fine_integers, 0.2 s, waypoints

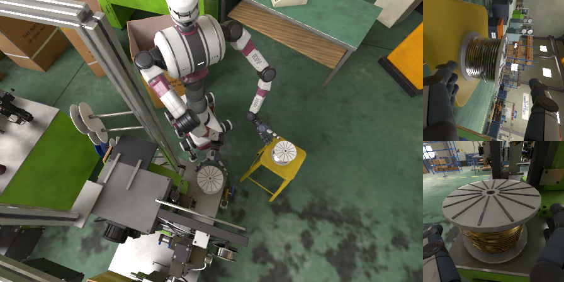R 581 -164 862, 77 -59 -23, -61 -79 0, 126, tips 0 -95 132, 23 94 134, 0 93 134, -23 93 134. L 545 357 750, 93 25 -26, 26 7 96, 126, tips 0 74 145, 23 -70 147, 0 -71 147, -23 -72 147. Camera 857 -296 2112, -35 17 -92, 46 89 -1
58105,-16401,86184,20744,-7042,16474,12610,0,-9480,13224,2303,9356,13417,0,9318,13416,-2303,9327,13414,54468,35721,75030,12451,16158,12331,12610,0,7353,14512,2303,-6984,14727,0,-7080,14708,-2303,-7217,14661

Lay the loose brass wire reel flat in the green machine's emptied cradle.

58550,-16816,86083,20753,-7043,16476,12610,0,-9452,13257,2303,9367,13432,0,9297,13470,-2303,9350,13457,51977,35176,77130,12438,16159,12309,12610,0,7351,14505,2303,-7110,14650,0,-7193,14670,-2303,-7236,14672
